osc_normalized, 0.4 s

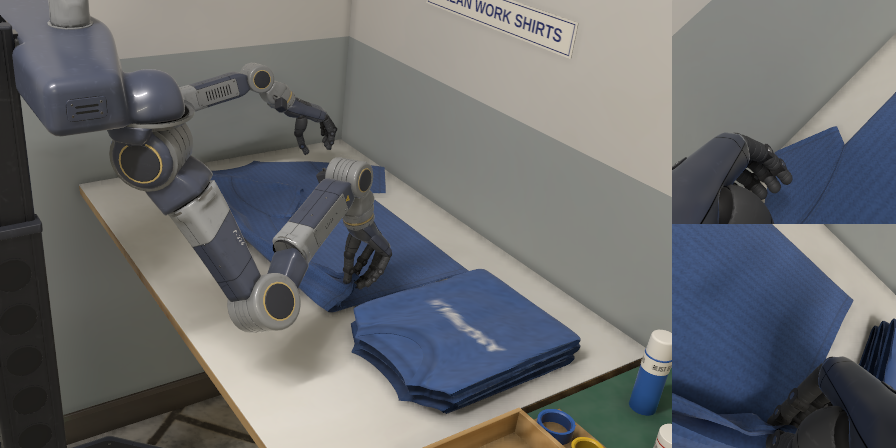R 492 -186 844, -33 0 -94, 94 1 -33, 0, tips 15 36 125, 21 50 126, 3 52 127, -13 47 122, -27 49 110. L 689 293 902, 20 -5 -98, -95 25 -21, 41, tips 15 -19 124, 21 -75 125, 4 -75 125, -12 -76 122, -27 -78 109. Base. Camera -302 -1289 1692, 49 73 -47, 85 -53 7

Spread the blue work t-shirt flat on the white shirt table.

[0.014, 0.002, -0.034, 0.002, 0.019, -0.001, 1.00, 0.000, 0.000, 0.000, 0.000, 0.000, 0.000, 0.000, 0.000, 0.000, 0.000, 0.000, 0.000, 0.000, 0.000, 0.000, 0.000, 0.000, 0.000, 0.000, 0.000, 0.000, 0.14, 0.000, 0.000, 0.000, 0.000, 0.000, 0.000, 0.000, 0.000, 0.000, 0.000, 0.000, 0.000, 0.000, 0.000, 0.000, 0.000, 0.000, 0.000]
